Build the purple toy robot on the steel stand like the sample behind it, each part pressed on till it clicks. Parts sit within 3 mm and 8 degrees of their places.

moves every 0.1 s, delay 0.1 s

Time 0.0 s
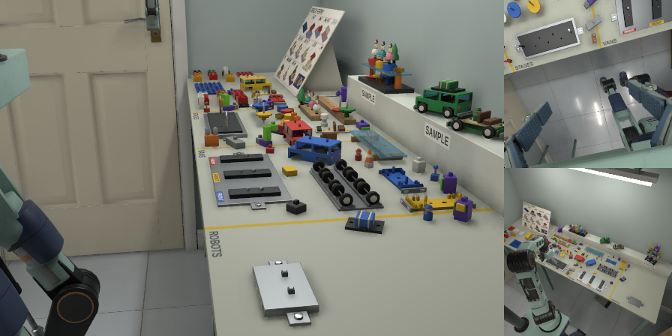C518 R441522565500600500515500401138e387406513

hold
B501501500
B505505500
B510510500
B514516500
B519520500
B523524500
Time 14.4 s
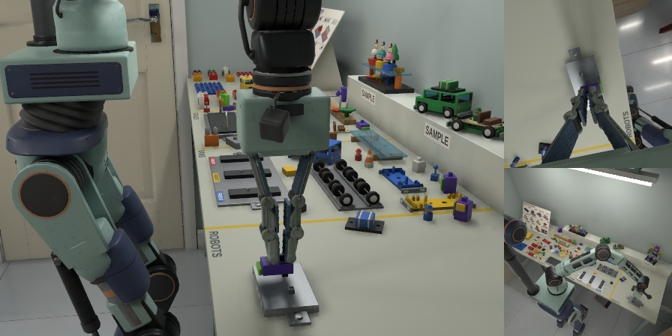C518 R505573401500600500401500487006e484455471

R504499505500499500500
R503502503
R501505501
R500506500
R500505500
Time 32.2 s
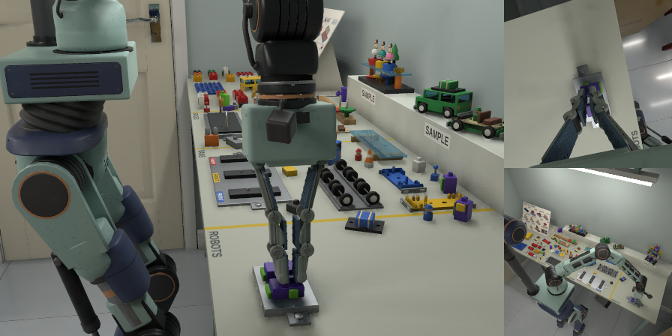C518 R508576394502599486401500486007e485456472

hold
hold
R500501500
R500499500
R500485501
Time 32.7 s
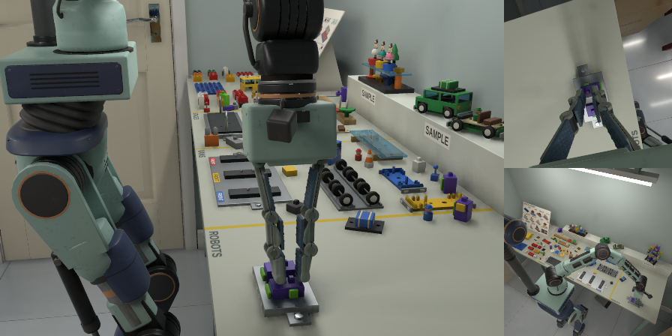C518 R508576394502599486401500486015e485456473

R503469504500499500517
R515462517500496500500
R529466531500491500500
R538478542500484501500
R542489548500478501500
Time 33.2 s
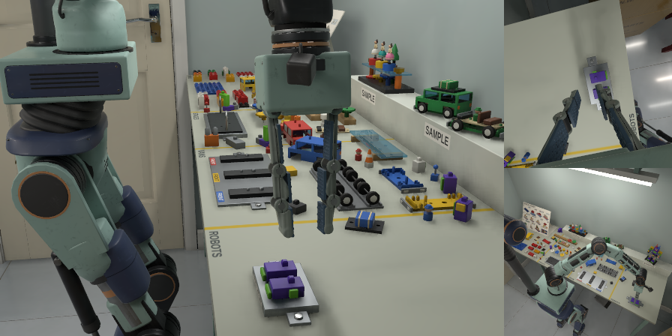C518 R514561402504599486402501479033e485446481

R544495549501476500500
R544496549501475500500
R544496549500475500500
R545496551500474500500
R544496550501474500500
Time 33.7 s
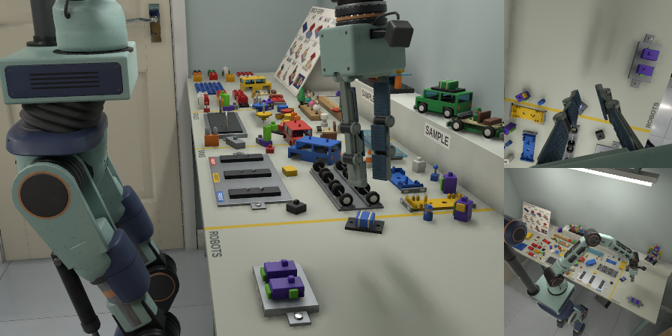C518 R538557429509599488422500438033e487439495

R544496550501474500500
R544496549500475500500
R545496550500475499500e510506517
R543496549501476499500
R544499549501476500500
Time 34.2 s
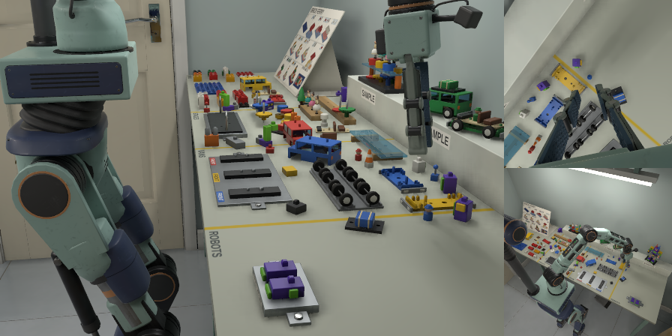C518 R561555457513599494460500408033e491440505

R540509544500481500500
R534521540500487499500
R520526523500493499500
R507524508
R501515500
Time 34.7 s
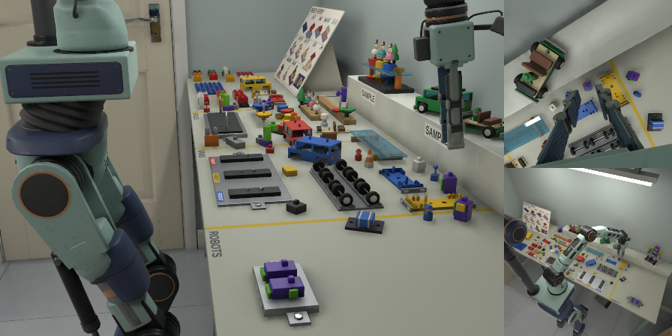C518 R580562479514599498490500400033e499451510

hold
hold
hold
hold
R500510500
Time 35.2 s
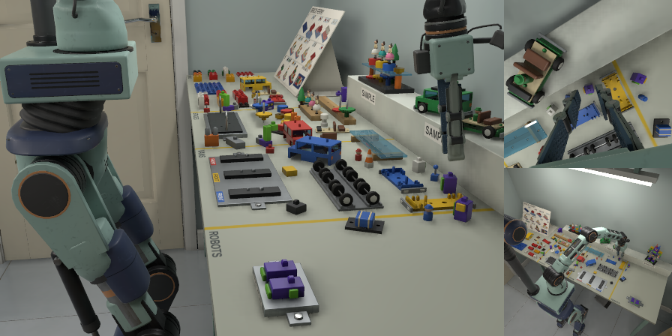C518 R580565479515599499490500400033e500453510

R500521500
R500528500
R500528500
R500522500500501500500
R500516500
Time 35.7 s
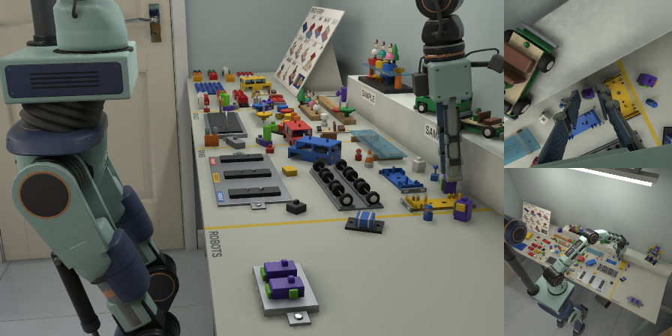C518 R581576479514599499490500401033e502459509

R500508500
R500502500
hold
R500500500500500500479
R500500500
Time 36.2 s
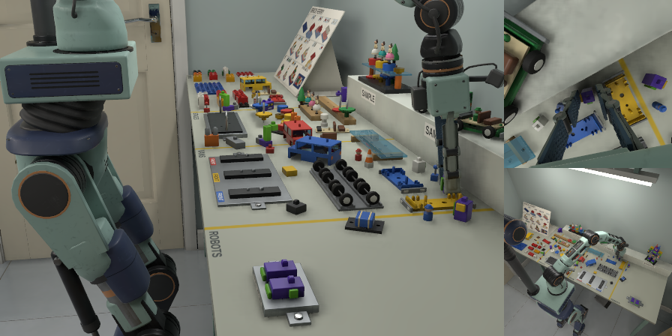C518 R580580479514599499489500401033e503462508

hold
hold
hold
hold
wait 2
R500485500
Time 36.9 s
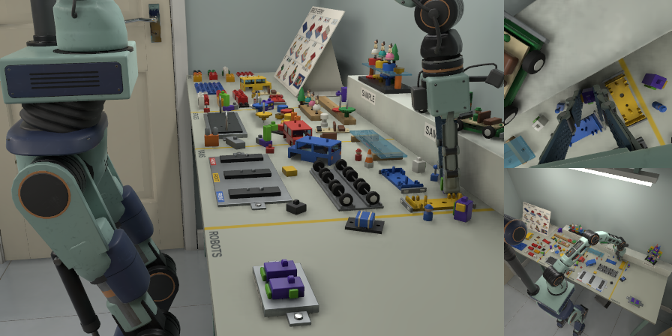C518 R580580479514599499489500401023e503462508

R500468500
R500451500
R500443500
R500439500
R498443498e486475505
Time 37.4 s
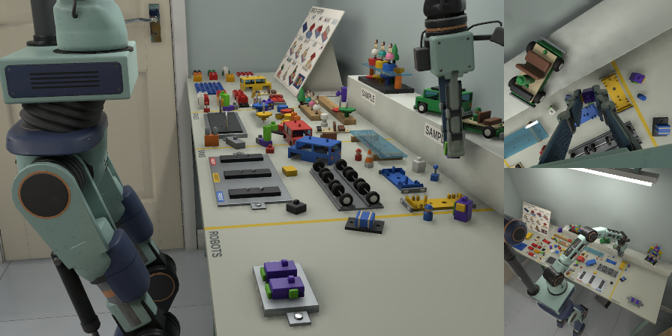C518 R581561479515599498489500401023e499451510

R489457487500497500500e486478498
R479475475501494500500
R468492462501487500500
R463504456500479501500
R460510454500473501500
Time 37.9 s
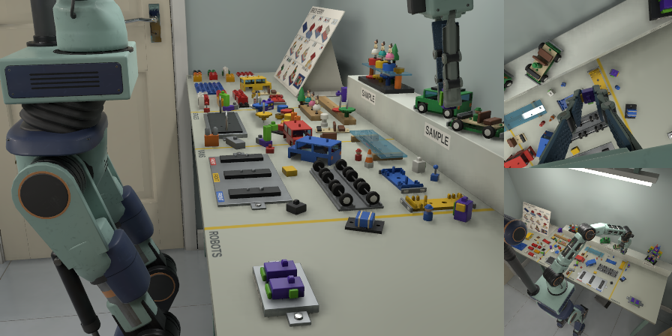C518 R572541469515599501500501400022e490438506

R459511454500469501500
R460511453500468500500
R460511453500467500500
R459511452500466500500
R459511452500467500500
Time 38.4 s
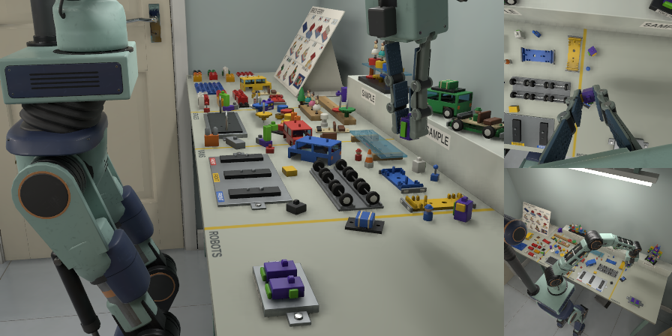C518 R550547443512599509554501416022e480437484

R459511454500467500500
R459511453499466500500
R459511453499467500500
R459511453500467500500
R459512453500468500500
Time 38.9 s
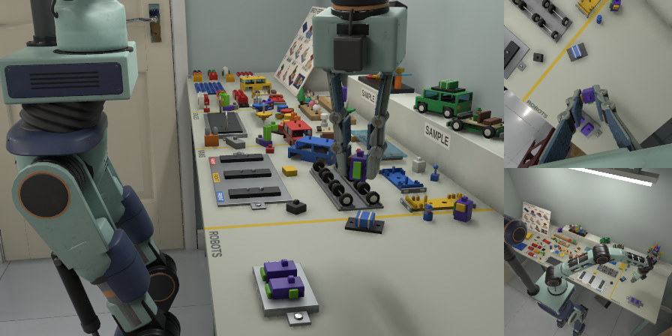C518 R528553417505599514593500464022e470446465

R462515456500471500500
R467524461499477500500
R474532469499485500500
R484532482499492500500
R494526493499496500500
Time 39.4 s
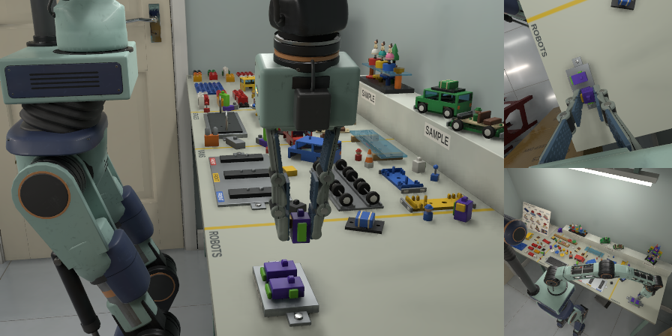C518 R509564394499599516599500511022e463462450

R500513499
R501504500500500500500
hold
hold
hold
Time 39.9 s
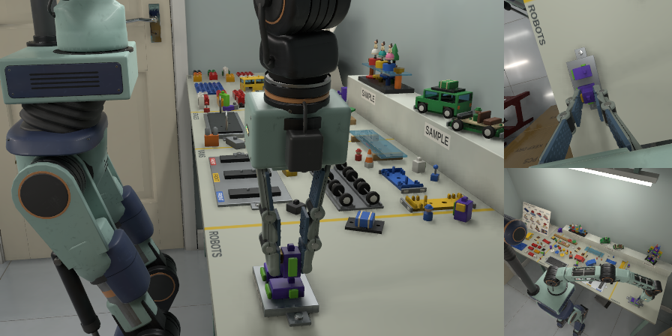C518 R507571392498599515599500515022e463467448

R501500501
R501501501500501500500
R500504501
R500505500
R500504500
hold
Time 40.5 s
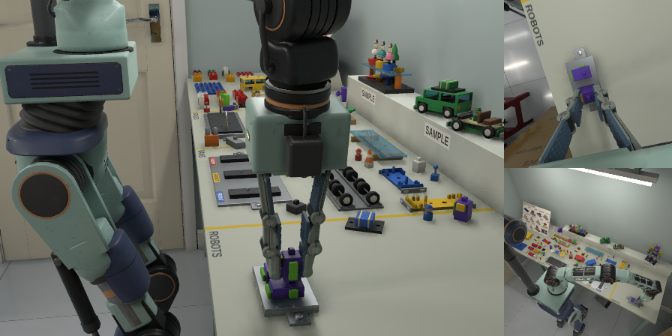C518 R507573392498599515599500514022e463468448

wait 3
R500502500
R500505500
R500507499
R500505499
hold
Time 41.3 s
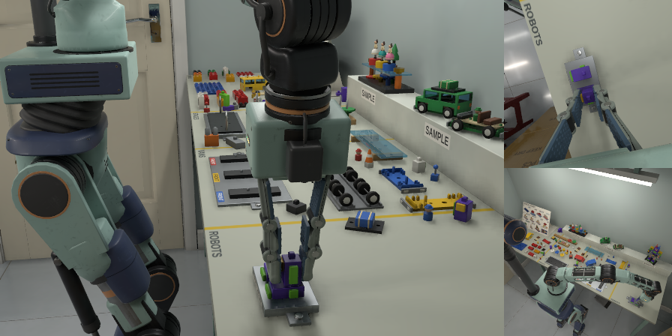C518 R507574392498599516599500514022e463469447

hold
R500505500
R500507500
R500508499
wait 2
R500504499
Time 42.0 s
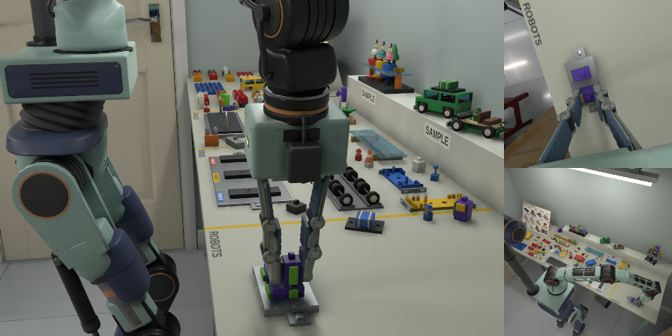C518 R507574392499599515599499514022e463469447

R500501499500500501510
R500500499
hold
hold
R500497501
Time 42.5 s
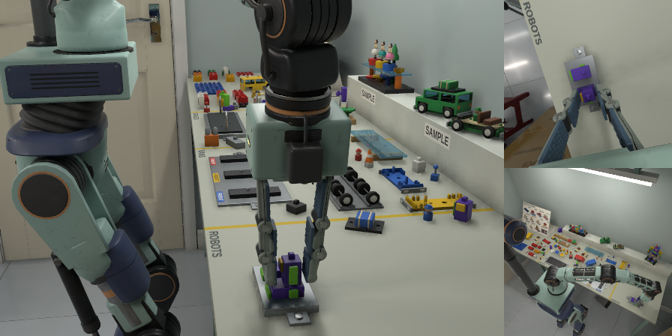C518 R507574392498599515599500514033e463469447

R500484501e501489504
R500469502500501500495e500478509
R500458512
R499456526500501500500
R499469544500503500500
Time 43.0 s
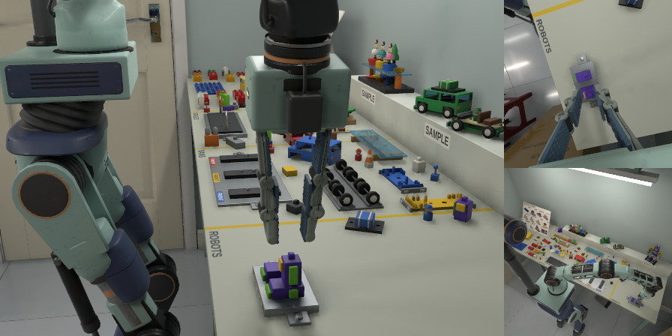C518 R507560396498599515599500513028e463459451

R499487558500505500500
R499497564500506500500
R499499566500508500500
R499501566500511501500
R499502565500512501500
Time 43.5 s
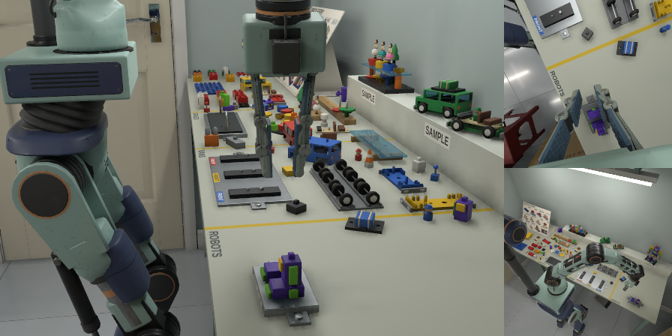C518 R507554429501599513600499500028e459432468

R498501564500513500500
R498501565500515500500
R499501567500516501500
R499501565500515501500
R499501565500515500500
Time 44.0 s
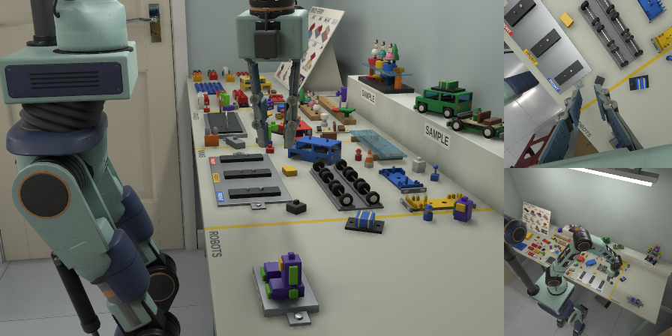C518 R505555465504599510596499473028e458418488

R499500564500515500500
R499500564500515501500
R499501565500515501500
R499501567500516501500
R499501565500516501500
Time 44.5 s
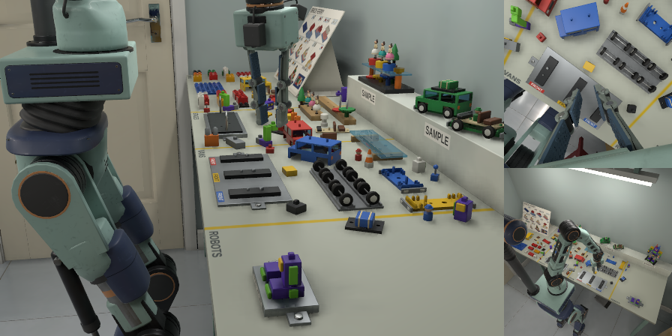C518 R504555500506600507585499447028e456411507

R499501565500515501500
R499501565500515501500
R499500565500516501500
R499500565500516501500
R499501566501515501500e499504539
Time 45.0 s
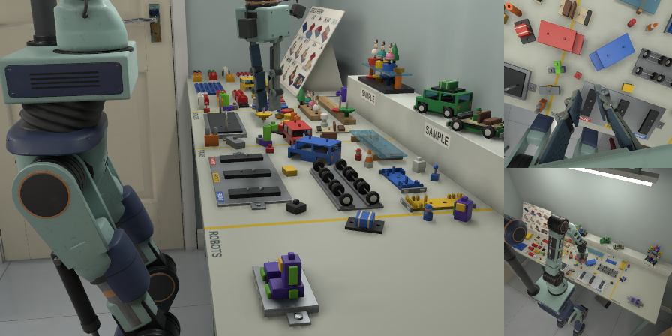C518 R503555536505600503565499424028e455410527

R499501566501515501500e498506539
R499501566500515501500
R499501566500516501500
R499501565500516501500
R499501566501516501500
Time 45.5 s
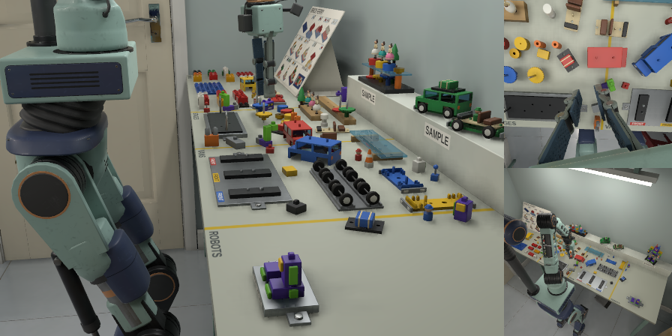C518 R502556572504600501540499408028e454413549

R499501564501515501500
R498500566501515501500
R499500565501515501500
R499501565501515501500
R499501565501515501500
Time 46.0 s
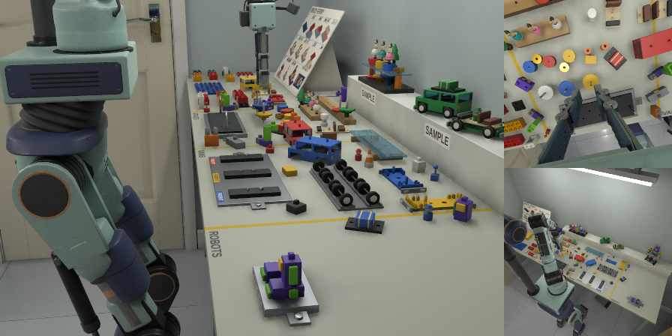C518 R501556608502600499512499401028e451422569

R499501566501515501500
R499501566501513501500
R499501564501511500500
R499501565501509500500
R499504565501507500500
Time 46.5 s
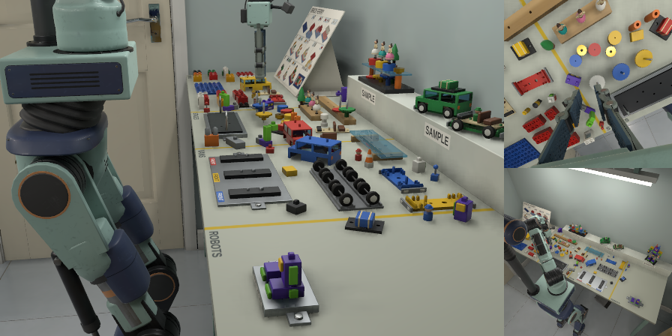C518 R500557644500600499487499401028e450438588

R499515559502505500500
R500525549502503500500
R501529530
R501526512
R502514502
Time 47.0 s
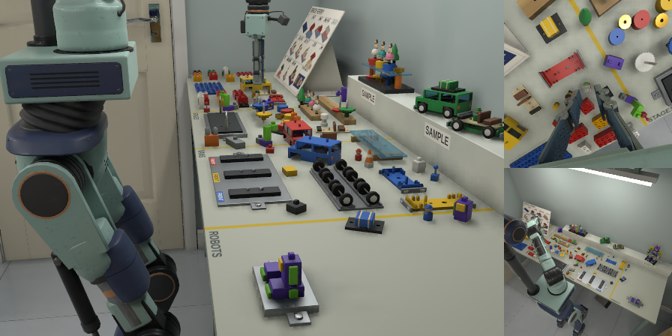C518 R499568668499600499481499402028e453463601

R502503500
R501500500501501500500
hold
R501500500500500500500
hold
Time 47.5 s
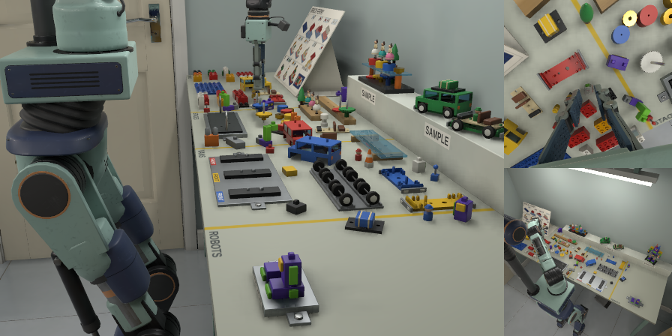C518 R499570668499600500480500402028e454465602

hold
R496504500500503500500
R493510501500506500500
R495516502500506500500
R498519501500504500500
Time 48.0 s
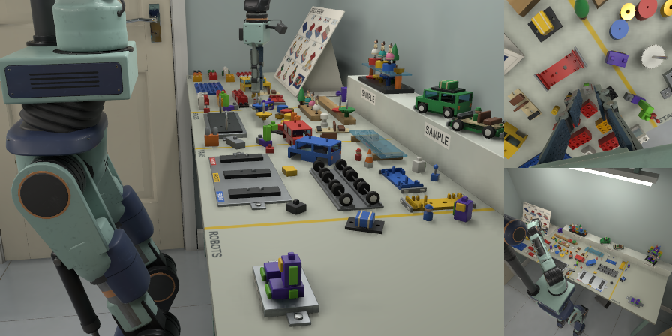C518 R497572669499600500475500403028e453466602

R500516500500502500500
R500511500500501500500
R500506500
hold
hold
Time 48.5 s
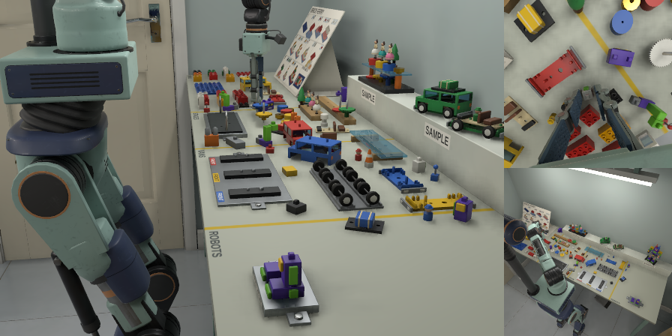C518 R497579669499600500472500404028e453471604

R500499500500500500481
hold
R500500500
hold
hold
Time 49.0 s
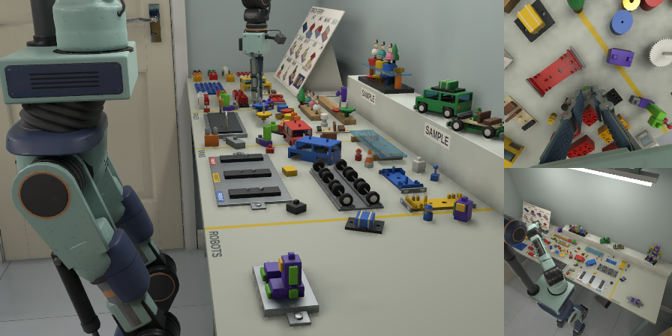C518 R497579669499600500472500404018e453470604

hold
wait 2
R500484500
R500467498e493478496
R500454489e490464491
R500454476500501500500
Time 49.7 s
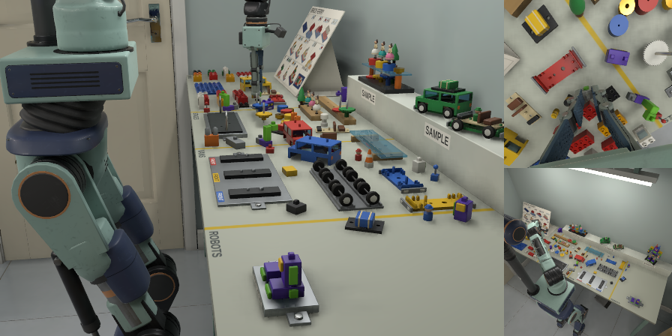C518 R497572669499600500472500404018e452466603

R502466457499502500500
R502482442499503500500
R502494436499504501500
R502497434499505501500
R502499434499506500500
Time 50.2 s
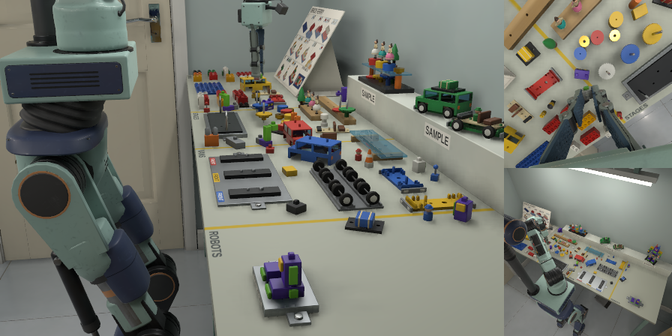C518 R498557644499600501468501405018e448439590

R502499434499507500500
R502498434499508501500
R502498436499509501500
R501498434499510500500
R501498433499510500500e500483475
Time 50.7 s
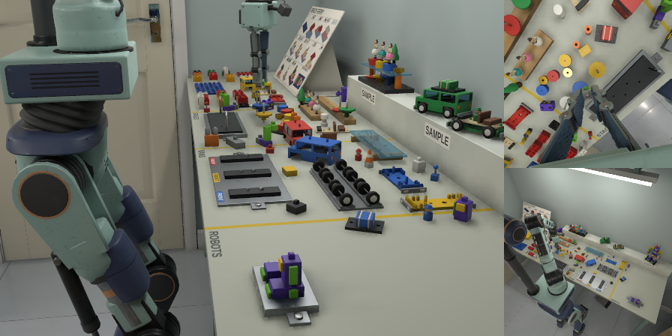C518 R499556608499600501455501411018e448424574

R502498433499509500500
R502499434499509501500
R502499434499509501500
R502498435499509500500
R502498435499510500500
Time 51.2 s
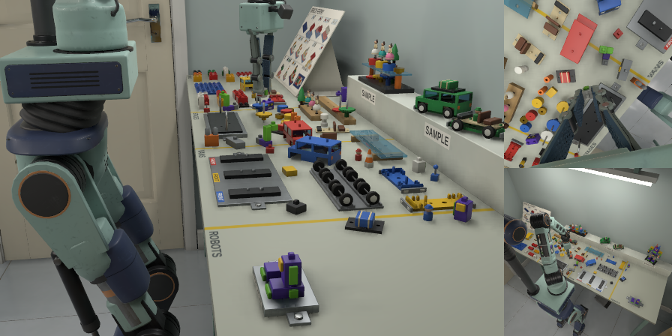C518 R501555572499600501440501420018e450415558

R502498435499510500500
R502498435499509500500
R502498435499509500500
R502498435499509500500
R502498435499509500500
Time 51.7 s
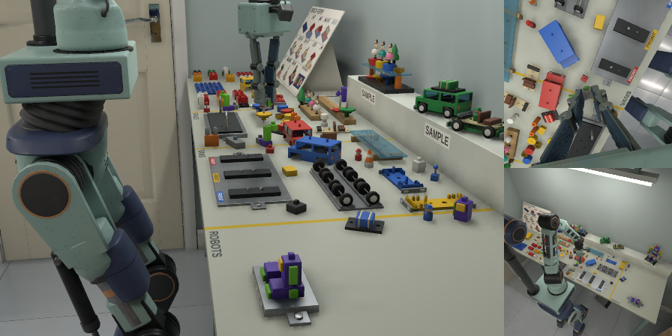C518 R502554536500600502426501433018e454411542

R501499435499509500500
R502499434499509500500
R502498434499509500500e516507482
R502498435499509501500e517508482
R502498436499509500500e518509477
